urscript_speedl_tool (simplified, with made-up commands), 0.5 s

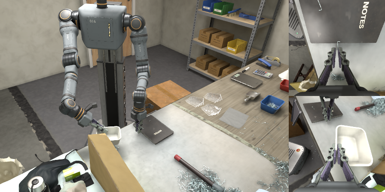R -186 833 907, 75 66 1, 17 -18 -97, 2. L -5 890 980, -1 100 -1, 65 0 -76, 7. Camera 930, 2 56 83, 100 -3 0

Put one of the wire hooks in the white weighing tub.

right: speedl(in_tool([0.000, 0.000, 0.000, 0.00, 0.00, 0.00]), a=5)
right: rq_move(254)
left: speedl(in_tool([-0.178, -0.003, -0.117, -0.07, -0.58, -0.24]), a=5)
left: rq_move(255)
